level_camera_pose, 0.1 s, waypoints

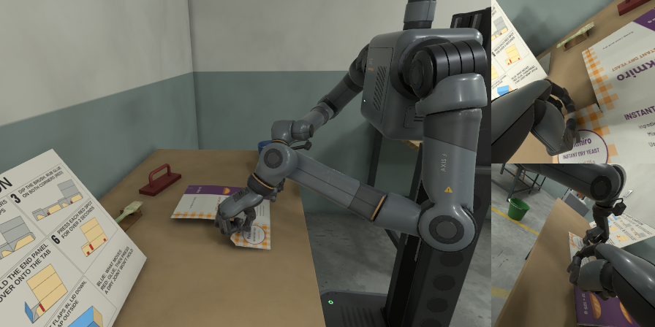R 86 422 815, -9 97 -21, -36 -23 -91, 0, tips 35 77 95, 30 110 121, 6 40 65, -13 37 59. L -29 430 615, 2 100 2, 98 -3 21, 0, tips 17 -38 106, 25 -57 108, 6 -44 72, -13 -40 64. Base. Camera 440, 0 37 93, 100 1 0
R522605454491597479464477409000t500500500i500500500m500500500r500500500 L493607404502600502598497521000t500500500i500500500m500500500r500500500 B500500500

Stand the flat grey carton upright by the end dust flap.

R523605460492597478467476409000i500499500 L493606404503600502598497521000t501491496i499509495m500500498r500500498
